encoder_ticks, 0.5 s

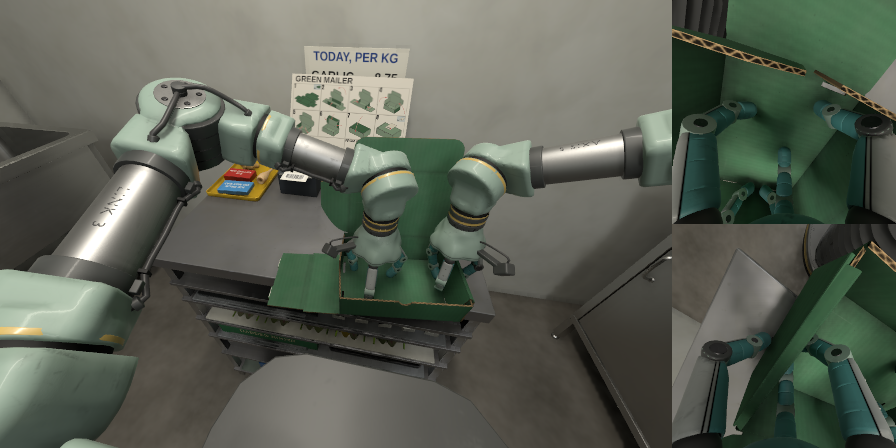R joints 119 25 -128 106 -88 75 127, 462 -141 871, -5 -4 -100, -13 99 -3, 23, tips 0 -26 147, 15 10 148, -11 10 147. L joints 107 13 -109 105 -102 86 121, 435 8 866, 1 0 -100, 52 85 0, 72, tips 0 46 146, 37 -21 145, -38 -21 145. Torso joints 259. Base. Head 11 41. Camera 106 18 1303, 73 15 -66, 20 -98 0
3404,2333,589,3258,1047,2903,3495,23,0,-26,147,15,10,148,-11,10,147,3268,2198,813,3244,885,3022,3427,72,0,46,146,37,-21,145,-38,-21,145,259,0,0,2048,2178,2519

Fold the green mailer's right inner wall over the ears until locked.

3366,2436,631,3253,1100,2858,3423,5,0,-20,145,3,2,143,-2,0,142,3257,2198,808,3245,879,3014,3430,77,0,46,146,40,-23,147,-40,-23,147,259,0,0,2048,2178,2519
